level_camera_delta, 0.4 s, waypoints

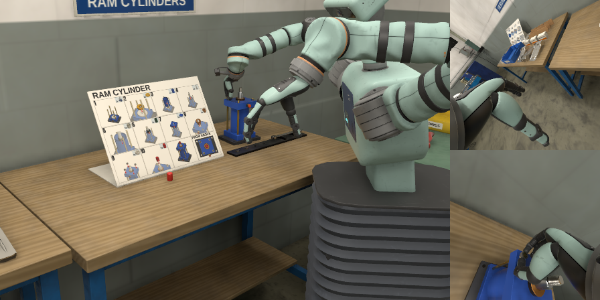R 18 420 1791, 0 100 -1, -20 0 98, 4, tips 15 27 91, 15 51 92, 6 37 62. L 93 267 855, 0 100 0, 96 0 26, 81, tips 13 10 103, 18 -89 104, 3 -90 105. Base. Camera 576, 0 33 94, 100 -1 0

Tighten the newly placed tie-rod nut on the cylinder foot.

R500500498501594500496t502514492i503485491m500500497 L499501499500500500500 B500500500
